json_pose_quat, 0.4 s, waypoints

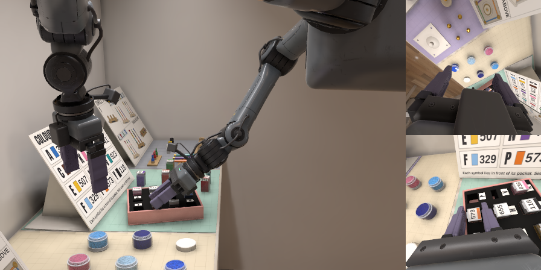R 518 -214 61, 70 37 -61, 47 -88 0, 37. L 483 166 265, 5 -19 -98, 88 -46 14, 94. Base. Camera 18 846 533, 31 -92 -24, -95 -32 -1
{"right": {"position": [0.518, -0.214, 0.061], "rotation": [0.107, -0.869, -0.218, -0.431], "gripper": 0.037}, "left": {"position": [0.483, 0.166, 0.265], "rotation": [0.095, 0.855, 0.510, -0.025], "gripper": 0.094}, "base": [0.000, 0.000, 0.000]}

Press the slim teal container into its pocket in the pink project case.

{"right": {"position": [0.517, -0.216, 0.074], "rotation": [0.100, -0.872, -0.205, -0.432]}}
